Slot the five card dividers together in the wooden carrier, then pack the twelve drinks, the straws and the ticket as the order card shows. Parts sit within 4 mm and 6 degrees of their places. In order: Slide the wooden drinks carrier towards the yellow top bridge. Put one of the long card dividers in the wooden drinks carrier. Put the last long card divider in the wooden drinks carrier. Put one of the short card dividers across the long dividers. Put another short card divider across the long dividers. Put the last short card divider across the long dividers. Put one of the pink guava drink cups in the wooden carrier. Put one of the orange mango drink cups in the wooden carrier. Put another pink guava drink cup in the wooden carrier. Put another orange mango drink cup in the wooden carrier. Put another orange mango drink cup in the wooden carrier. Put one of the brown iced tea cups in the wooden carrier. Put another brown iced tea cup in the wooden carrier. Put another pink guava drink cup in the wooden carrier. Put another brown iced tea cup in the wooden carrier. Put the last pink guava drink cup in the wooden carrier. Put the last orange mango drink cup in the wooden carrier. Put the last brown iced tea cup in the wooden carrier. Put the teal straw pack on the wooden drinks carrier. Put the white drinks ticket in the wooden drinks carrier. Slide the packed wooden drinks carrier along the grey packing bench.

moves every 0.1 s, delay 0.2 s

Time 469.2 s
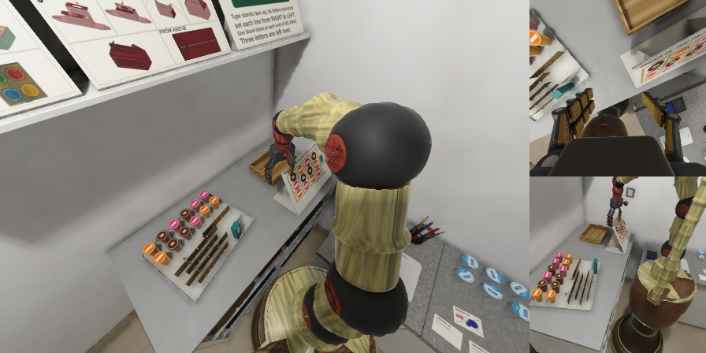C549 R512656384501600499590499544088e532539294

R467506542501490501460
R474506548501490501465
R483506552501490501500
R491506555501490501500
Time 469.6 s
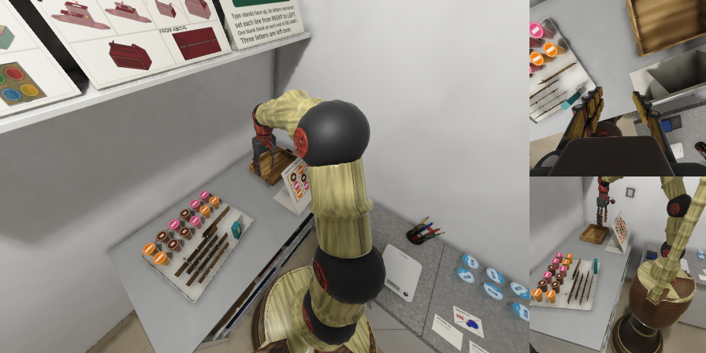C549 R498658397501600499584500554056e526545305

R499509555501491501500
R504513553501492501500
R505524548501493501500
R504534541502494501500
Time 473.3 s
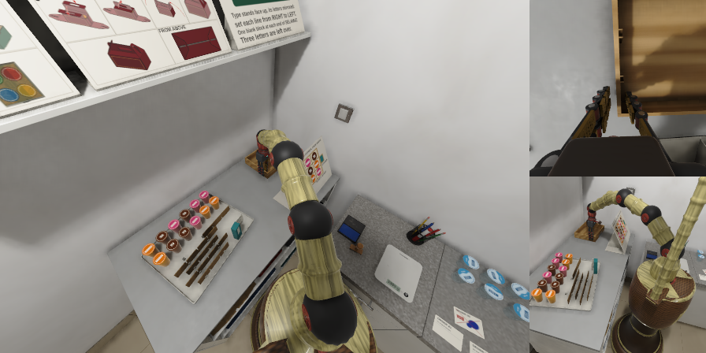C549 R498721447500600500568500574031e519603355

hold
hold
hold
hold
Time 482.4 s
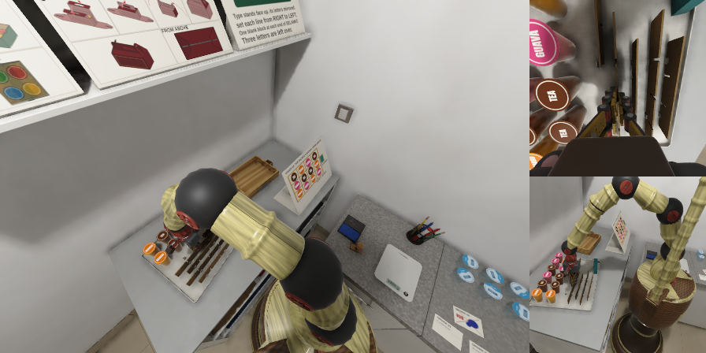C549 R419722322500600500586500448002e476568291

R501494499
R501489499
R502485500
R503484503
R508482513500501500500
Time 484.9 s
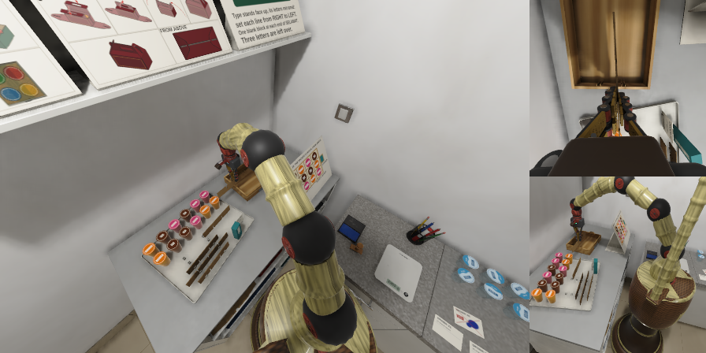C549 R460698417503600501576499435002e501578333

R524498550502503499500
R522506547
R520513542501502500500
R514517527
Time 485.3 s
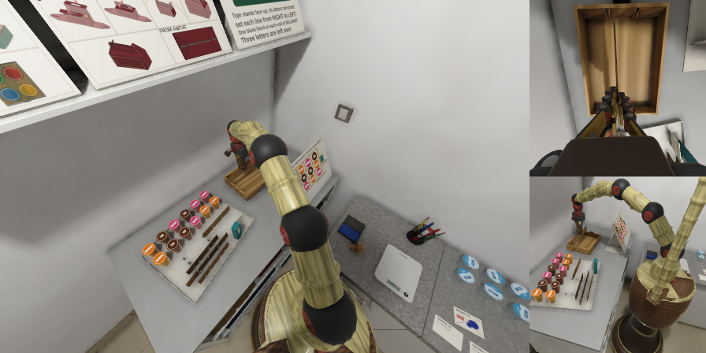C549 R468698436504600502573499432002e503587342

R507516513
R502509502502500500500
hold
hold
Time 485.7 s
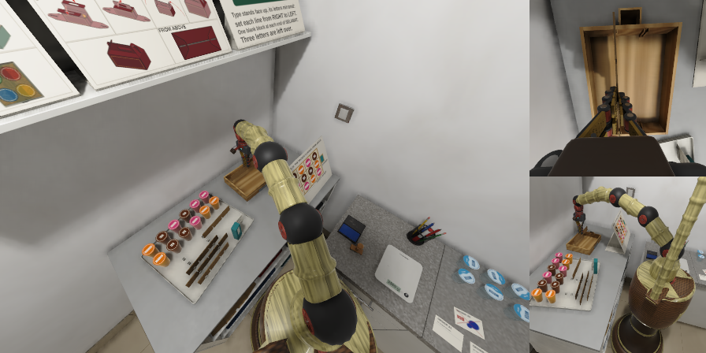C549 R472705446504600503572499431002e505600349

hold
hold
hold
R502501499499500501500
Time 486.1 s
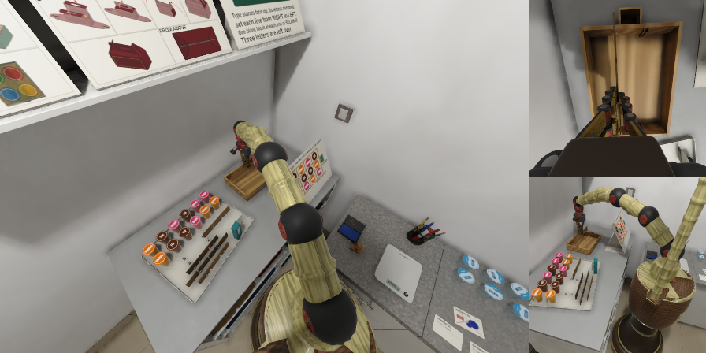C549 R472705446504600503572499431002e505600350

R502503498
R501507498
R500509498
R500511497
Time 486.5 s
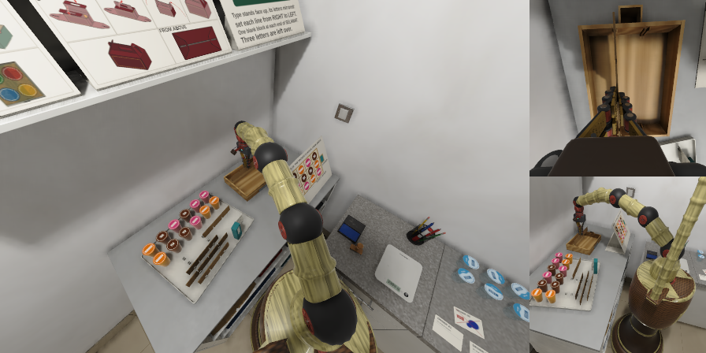C549 R472707446503600502572499431002e505601350

R501510498500500501500
R501511499499500502500
R502513500498500503500
R502516500498500503500
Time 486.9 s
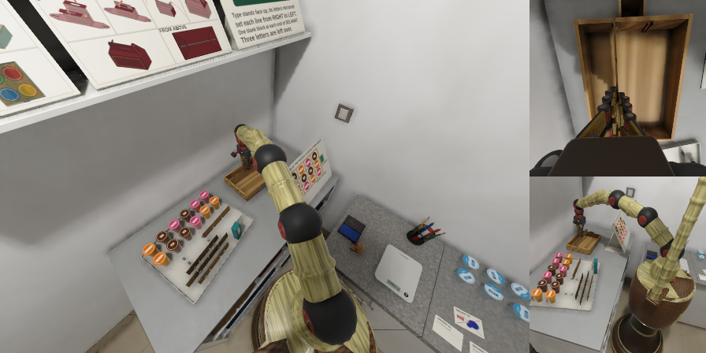C549 R472712446503600502572499431002e505603351

R502518500498500502500
R502514499
R502510499
R502503499
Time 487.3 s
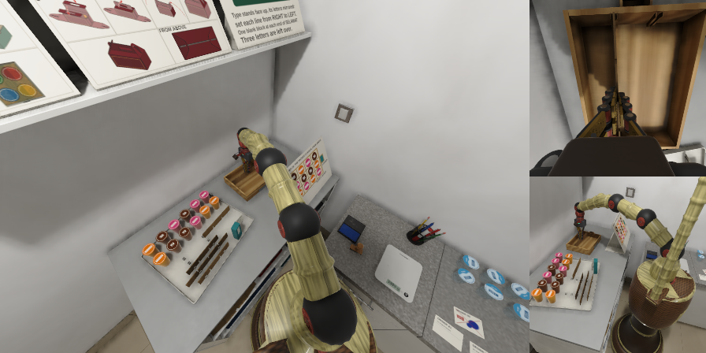C549 R472720446499600498572499431002e505611354

hold
hold
hold
R502500499499500501510
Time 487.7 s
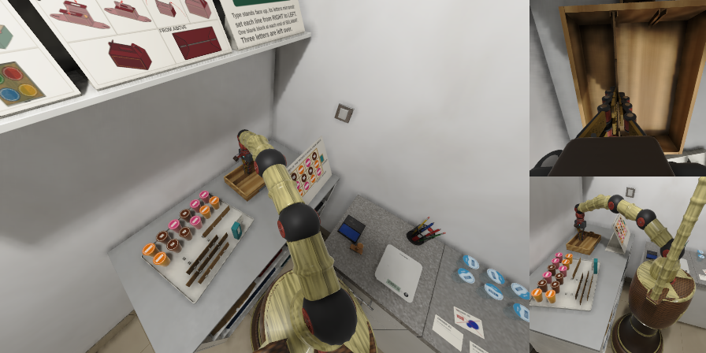C549 R472721446500600499573500431002e505611354

R502500499499500501509
hold
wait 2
R501497498
hold
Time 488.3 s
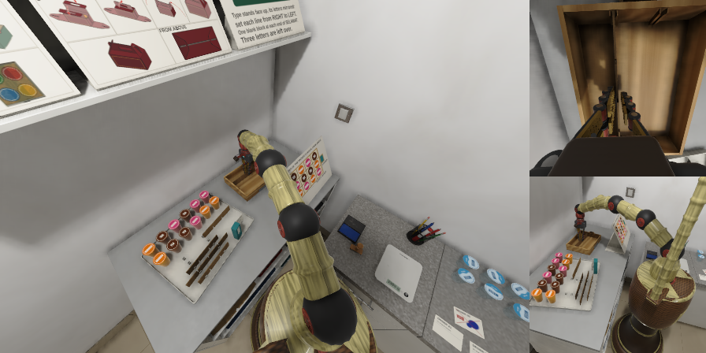C549 R472722446499600499573499431015e506612354

hold
hold
R501489498
R501479496
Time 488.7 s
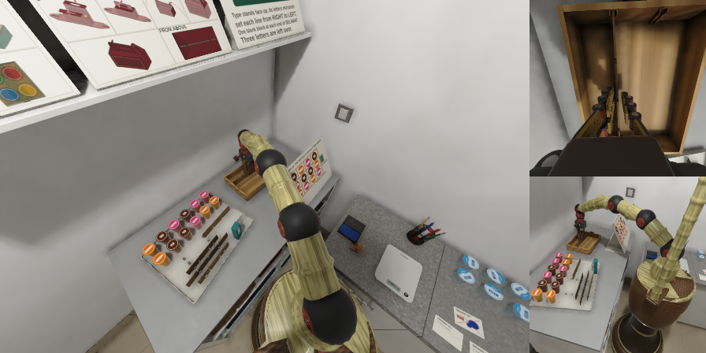C549 R472721446499600498573499431015e506612354

R498465489
R496460478500499500500
R491465464500498500500
R487478451500498500500
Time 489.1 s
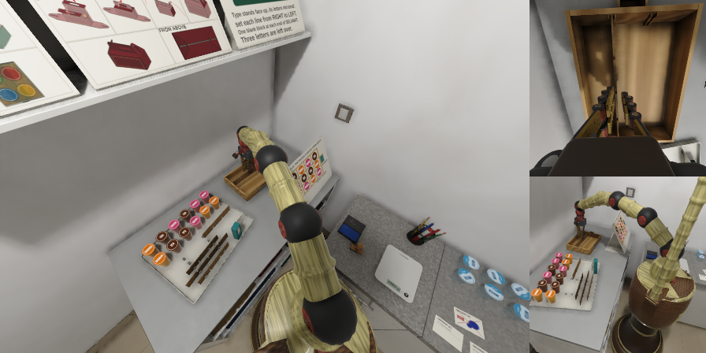C549 R471710442499600499573500431015e506600349

R485491444499498500500
R485498443499497500500
R485502444499497500500
R485502444499497500500
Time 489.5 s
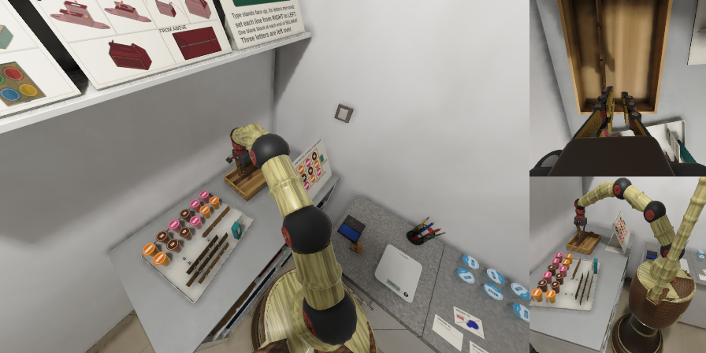C549 R465705421499600499575500434015e504582338

R485501443500498500500
R485501442500498500500
R485502442499497500500
R485502444499497500500
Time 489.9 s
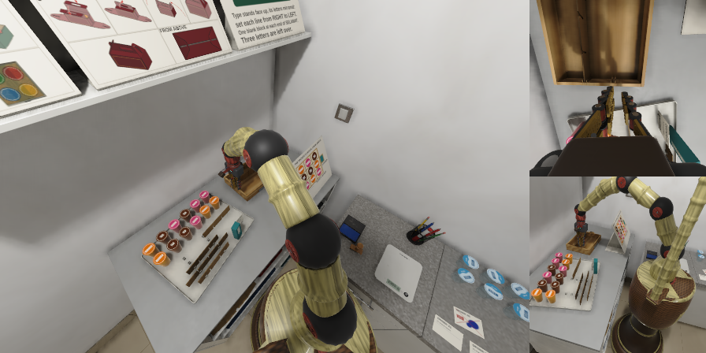C549 R459706401499600500577501436015e502574328

R485502444499497500500
R485501443
R485501443499498500500
R485502443499497500500
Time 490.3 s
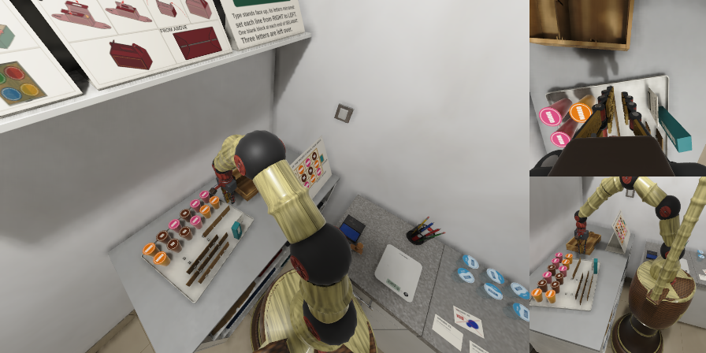C549 R453708378500600500580500440015e499566317

R485502443499497500500
R485502443499497500500
R484501444
R485502443499498501500
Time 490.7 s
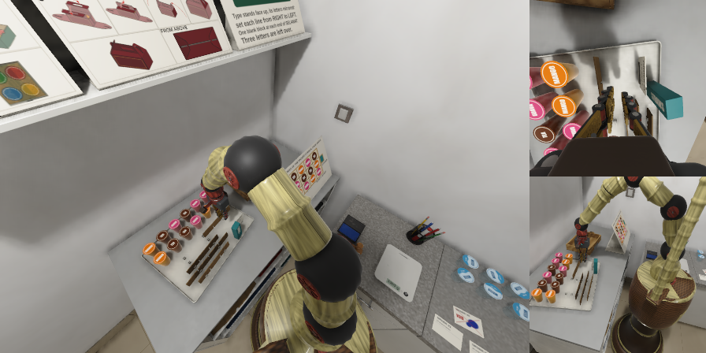C549 R446709355500600500582500443015e496561305

R485502443500497501500
R485503443500497500500
R485504446499497500500
R486506451
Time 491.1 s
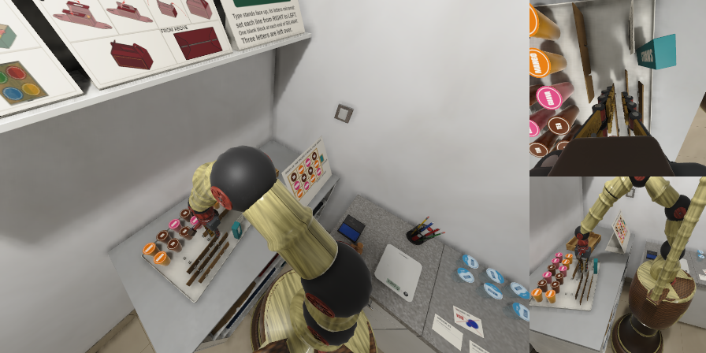C549 R440710332500600501584500446015e493558294

R490507463499499501500
R495506476499499501500
R498503489
hold
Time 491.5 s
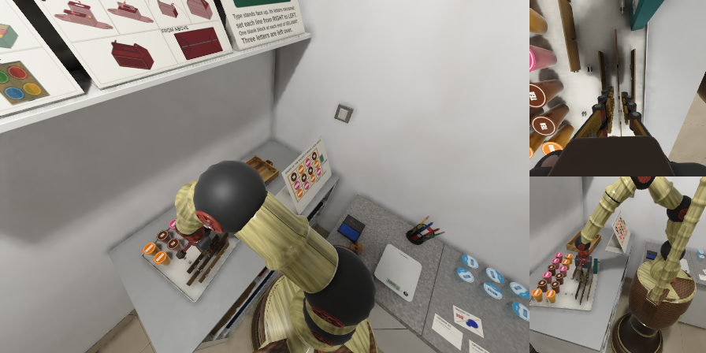C549 R435714314500600501585500448015e488558285

hold
hold
R501503499
R501507499
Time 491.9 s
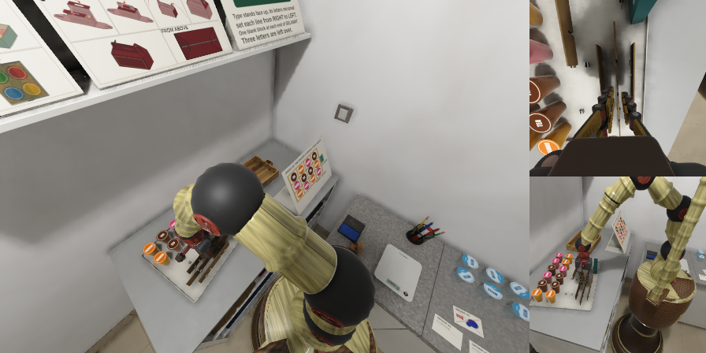C549 R434714313500600500586500448015e488558284

R501511500
R501512500
R502512500
R501510499
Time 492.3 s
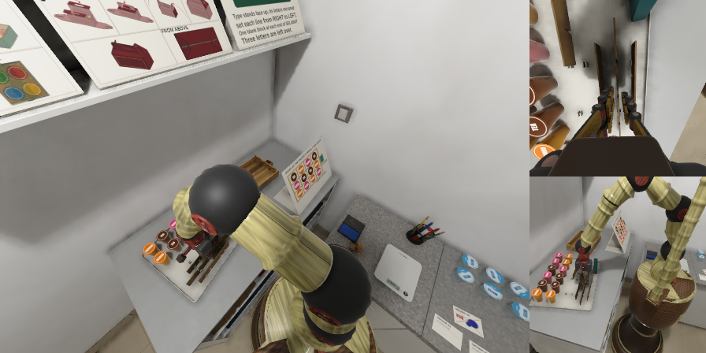C549 R434719313500600500586500448015e485561286

R501505499
R501501499
hold
R501498500500500500485
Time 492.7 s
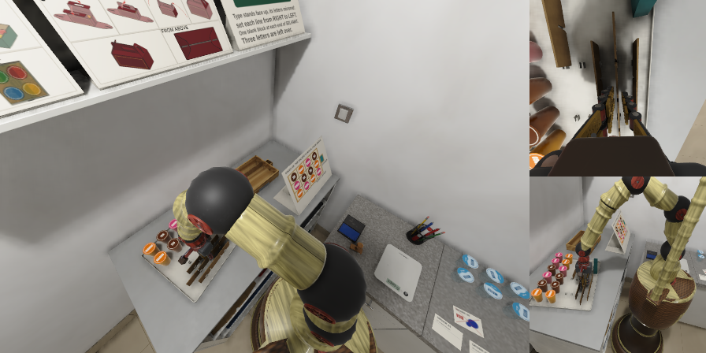C549 R435722313500600500586500448015e484563287

hold
hold
hold
hold
hold
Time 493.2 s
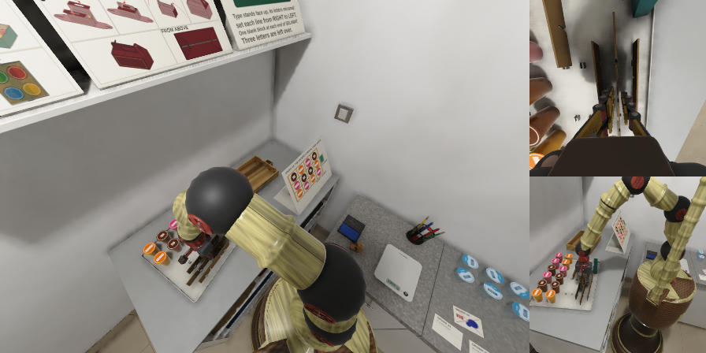C549 R434722313500600500586500448011e484563287

hold
hold
hold
hold
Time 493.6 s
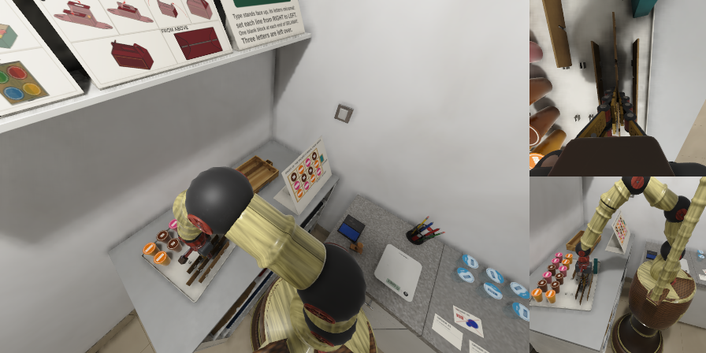C549 R434722313500600500586500448002e484563287

R501494499
R501489499
R501485499
R502483500
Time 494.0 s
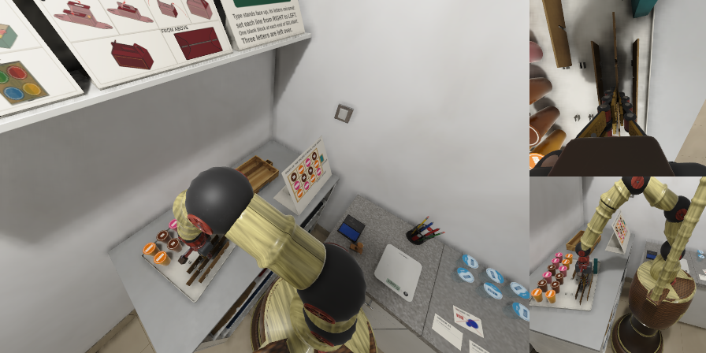C549 R435722313500600500586500448002e484562286

R503475501
R504465502
R508454506
R513449511
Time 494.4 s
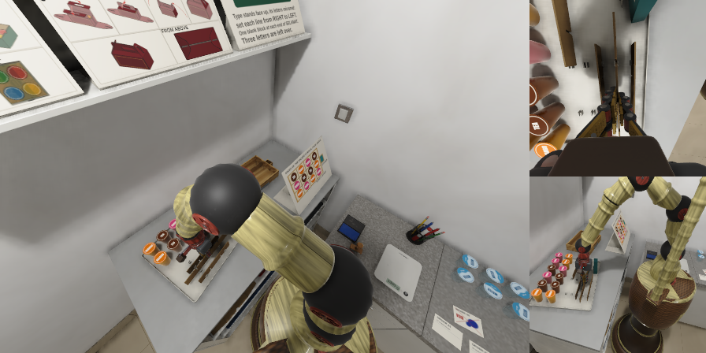C549 R435713313500600500586500448002e491556283

R520450519500501499500
R526457526500502499500
R532468533500502498500
R537478537501502498500
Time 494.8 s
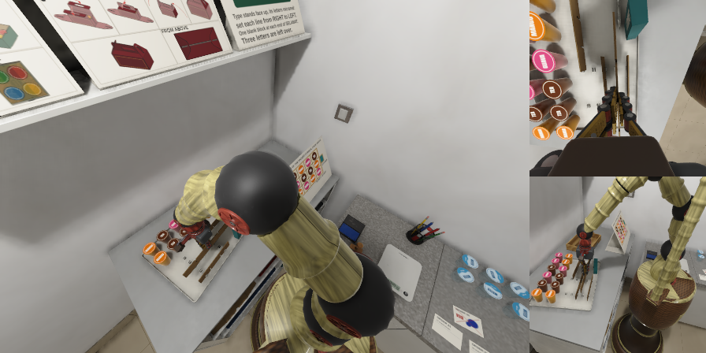C549 R439696318499600500585501448002e501548281

R539488540501502498500
R540495541501503499500
R540500543501503499500
R539502544502503499500
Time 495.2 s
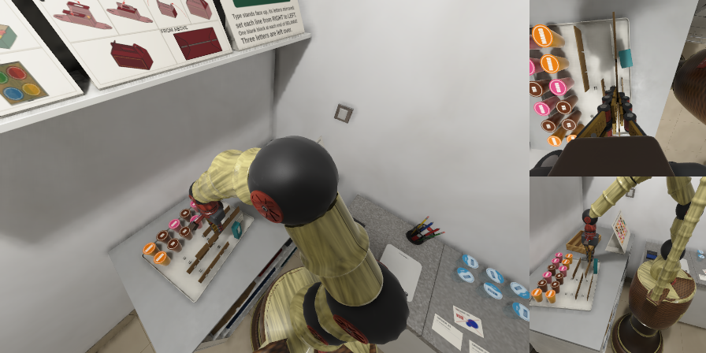C549 R452686332500600500584500445002e510544282

R537504546
R534504547502502498500
R531504549501503498500
R527503551501503499500
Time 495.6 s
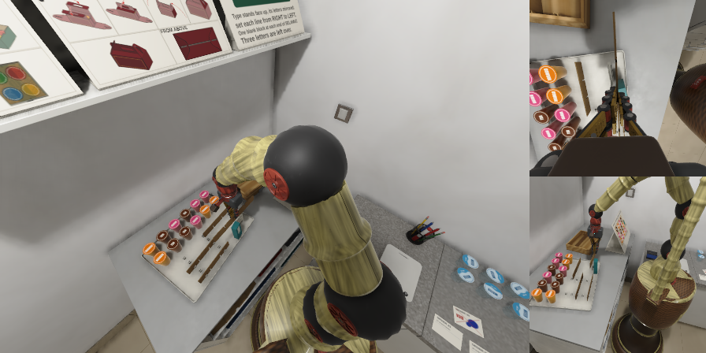C549 R467687350500600501582500442002e515545290

R524504553502503499500
R521504554502503499500
R517504555502503499500
R514504555
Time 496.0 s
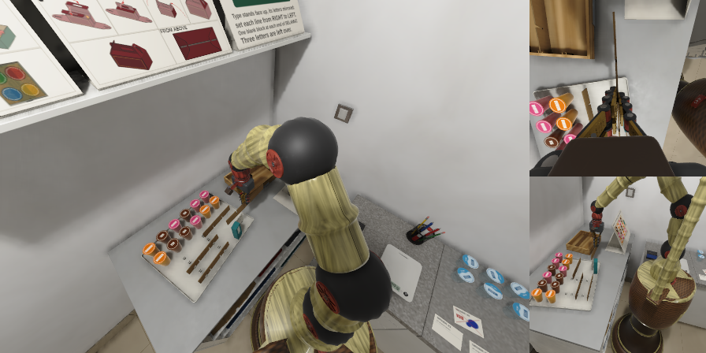C549 R478689371502600501579499439002e516549301

R510504556502502499500
R507503557502503499500
R505504557
R504506557502502500500
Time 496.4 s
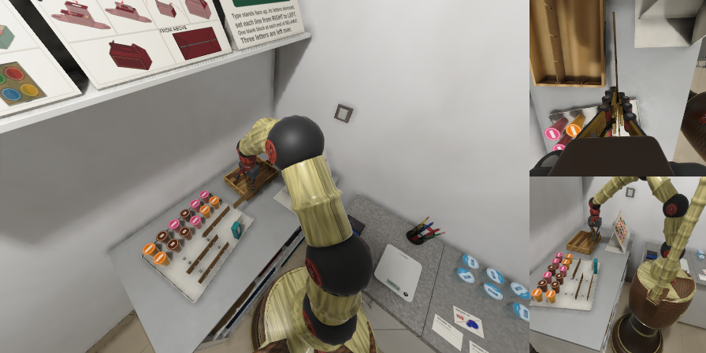C549 R483691396503600502577499436002e514559318

R504509556502503500500
R504512555502503500500
R504518549502502500500
R503523542
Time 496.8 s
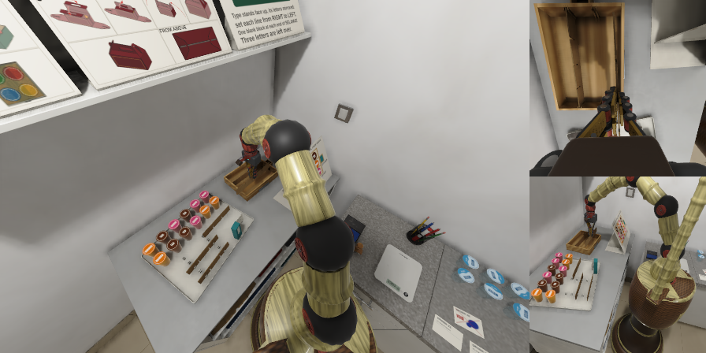C549 R484694416503600502574499433002e513569330

R503523527502501500500
R502519513
R501510503
hold
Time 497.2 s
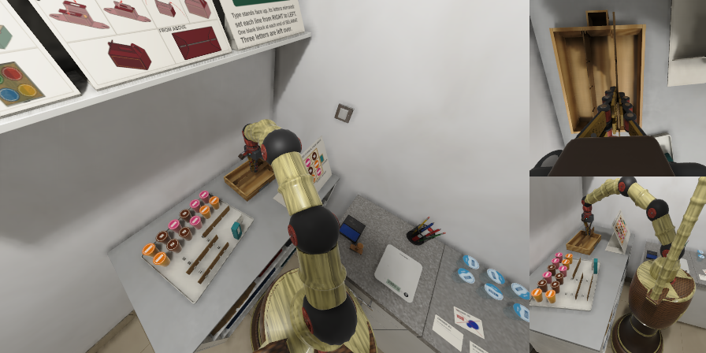C549 R485703433504600503573499431002e512583341

hold
hold
hold
hold
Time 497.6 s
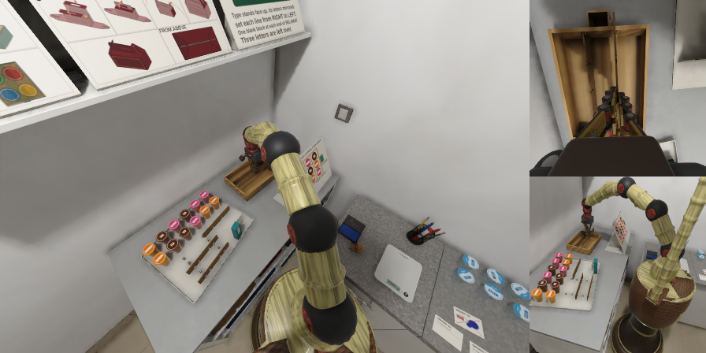C549 R485705434504600504573500431002e512585343

R501502499
R500506499499500500500
R500509498
R500510499
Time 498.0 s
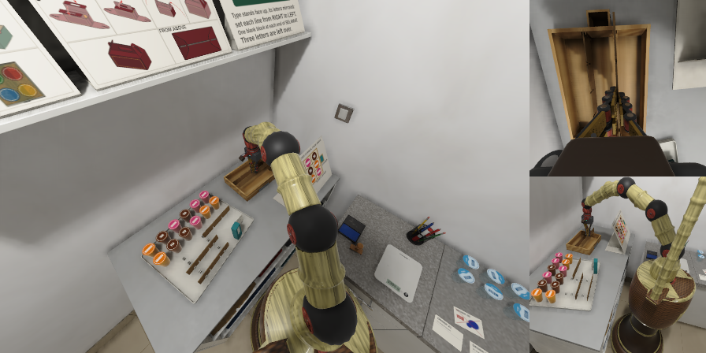C549 R485706434504600504573500431002e512585343

R500509498
R500509498500500501500
R501511499499500502500
R503514500498500503500
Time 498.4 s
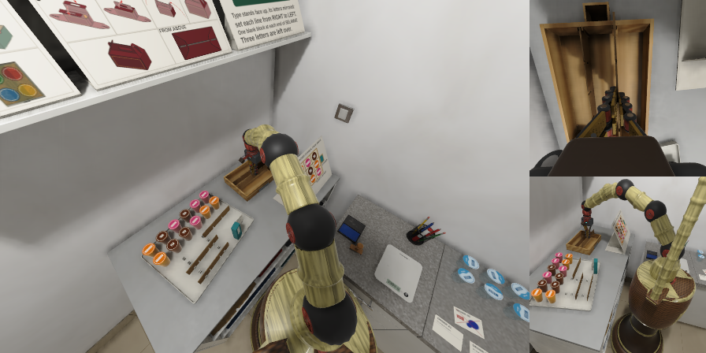C549 R484711434504600503573499431002e511589344

R503517500498500502500
R502517500498500502500
R502515500
R502510500
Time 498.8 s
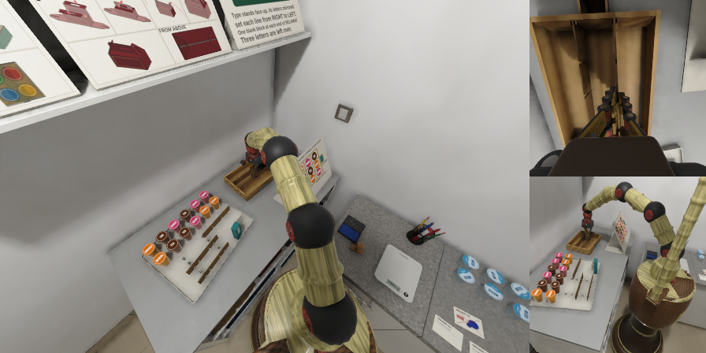C549 R484717434501600501573500431002e511592347

R501504499
hold
hold
R501501499500500500510
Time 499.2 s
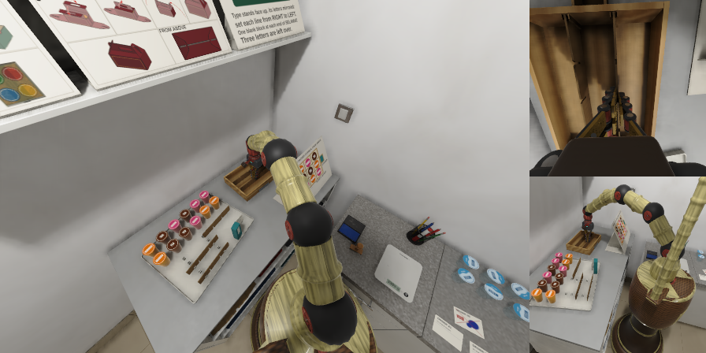C549 R484721435500600499573500431002e511596349

R501501499500500500509
hold
hold
hold
hold
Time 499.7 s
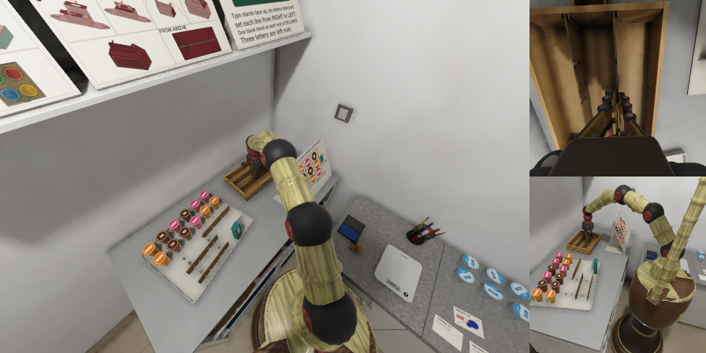C549 R484721435500600499573500431003e511596349

hold
R501497498
hold
hold
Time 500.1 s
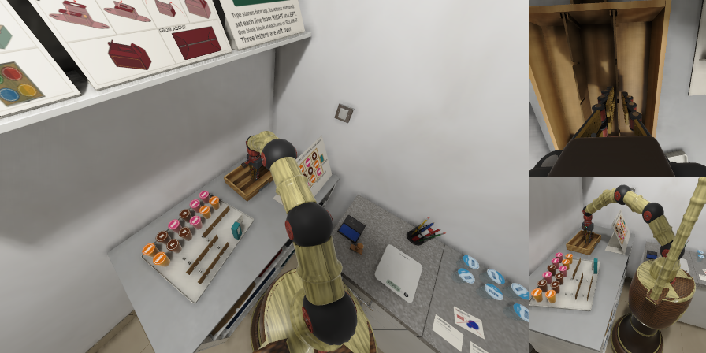C549 R485722434500600499573500431015e512596348

hold
R501491498
R499482495
R492473485
R484471474500498500500
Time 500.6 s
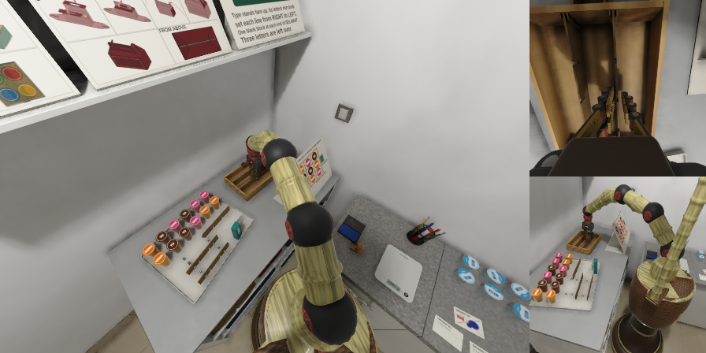C549 R485720434500600499573500431015e512595348

R477473464500497500500
R472480458500497500500
R471487454499497500500
R470491453499497500500
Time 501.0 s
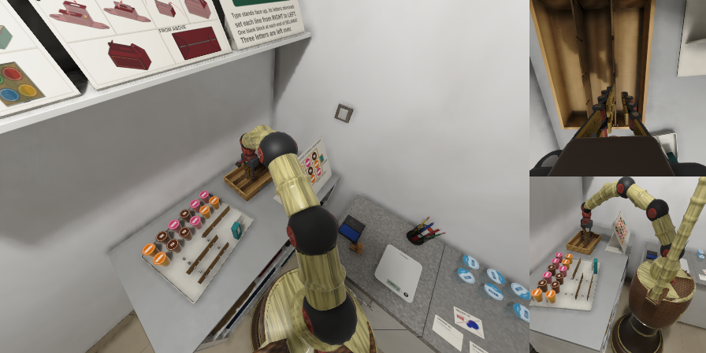C549 R475709421500600500575501434015e508581338

R470494454499497500500
R470496453499496500500
R470496453499496500500
R471496453499497500500
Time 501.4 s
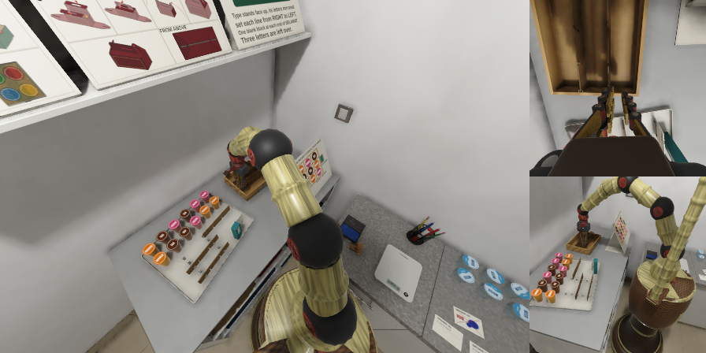C549 R465707404500600500577500437015e504574330

R471496454500497501500
R471497453500497501500
R470497453499496501500
R470498454499497500500
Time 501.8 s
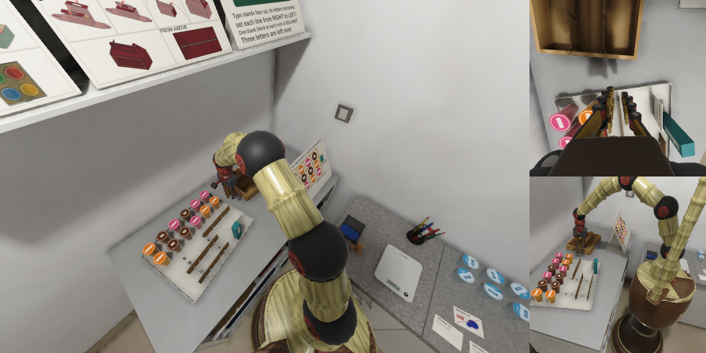C549 R452706386500600501580500441015e499568319

R472500456499497500500
R475501460499497500500
R482503470
R488503481500499501500
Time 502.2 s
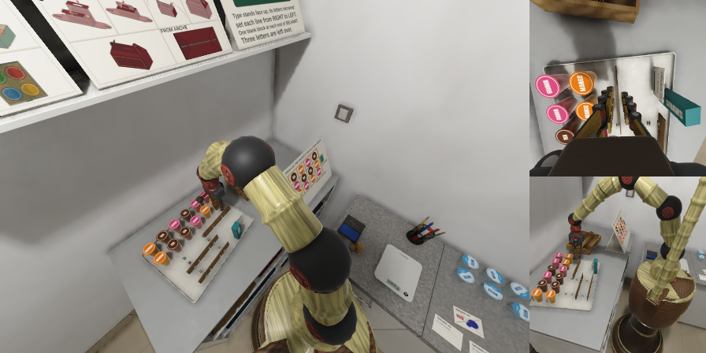C549 R440706367501600500583500444015e493565310

R496503491
hold
hold
hold
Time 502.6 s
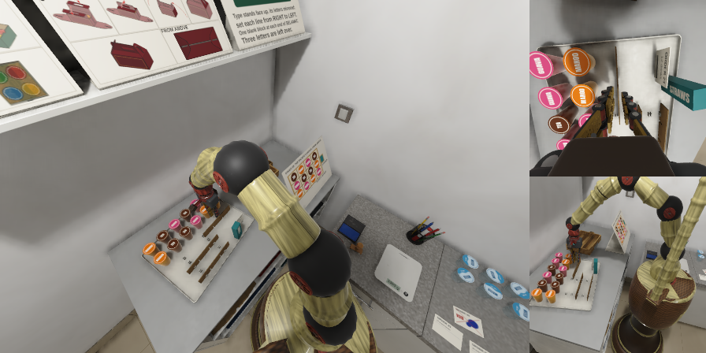C549 R436708361500600501584500446015e490565306

R500504498499499500500
R500512497
R500522498
R501526499
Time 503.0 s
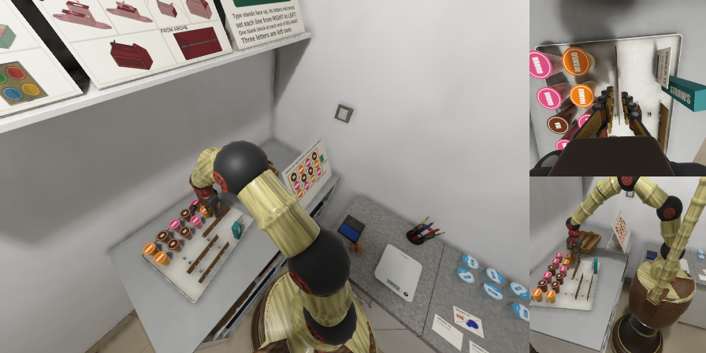C549 R435709360500600500584500446015e489565307

R502525499
R501519500
R501510500
R501503499
